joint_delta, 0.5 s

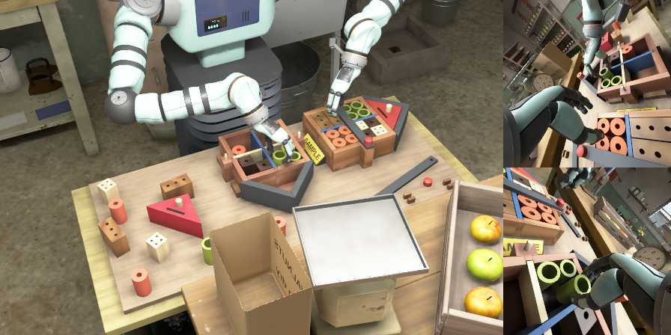R joints 64 40 -61 111 63 -83 77, 487 -20 106, 3 3 -100, 87 50 4, 31, tips 13 17 105, 20 61 105, 5 60 105. L joints 88 78 -85 122 95 -44 28, 456 161 179, 0 -1 -100, -63 78 0, 39, tips 13 -13 105, 20 -65 105, 5 -65 105. Torso joints 249. Base. Camera 1480 -458 1107, -68 25 -69, 38 93 -4

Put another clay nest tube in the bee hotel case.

R496499498497493505497508t500496500i500504500m500505500 L500500500500500500500499t500501500i500500500m500500500 B500500500
